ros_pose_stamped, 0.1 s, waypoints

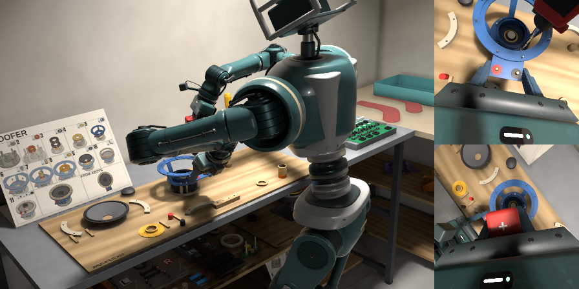R 453 -34 217, 35 34 -87, 71 -71 1, 42. L 387 13 93, 60 -22 -77, -34 -94 0, 63. Base. Camera -466 1262 776, 50 -79 -36, -86 -51 -6
right_pose: {position: {x: 0.4527, y: -0.0342, z: 0.2168}, orientation: {x: -0.893, y: -0.370, z: -0.236, w: 0.093}}
right_gripper: {position: 0.0418}
left_pose: {position: {x: 0.3871, y: 0.0131, z: 0.0933}, orientation: {x: 0.926, y: -0.163, z: 0.336, w: 0.060}}
left_gripper: {position: 0.0634}
base: {forward: 0.0000, left: 0.0000, turn_left: 0.000}

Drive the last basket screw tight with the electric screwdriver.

right_pose: {position: {x: 0.4527, y: -0.0344, z: 0.2082}, orientation: {x: -0.893, y: -0.371, z: -0.237, w: 0.093}}
right_gripper: {position: 0.0318}
left_pose: {position: {x: 0.3878, y: 0.0130, z: 0.0936}, orientation: {x: 0.925, y: -0.161, z: 0.338, w: 0.066}}
left_gripper: {position: 0.0536}
base: {forward: 0.0001, left: 0.0002, turn_left: 0.000}
